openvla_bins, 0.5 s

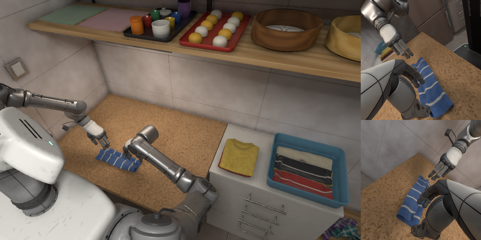R -235 196 1134, 6 71 70, -91 -25 33, 50, tips 13 18 134, 26 84 135, 7 84 135, -11 43 71. L -440 139 1211, 3 72 69, -91 -27 32, 50, tips 13 -17 134, 26 -84 135, 7 -84 135, -11 -44 71. Base. Camera 1806, -5 -72 -69

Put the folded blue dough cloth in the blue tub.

113 132 134 128 124 132 123 128 128 128 128 128 128 128 128 128 128 128 128 114 132 134 126 134 122 123 128 128 128 128 128 128 128 128 128 128 128 128 128 128 128
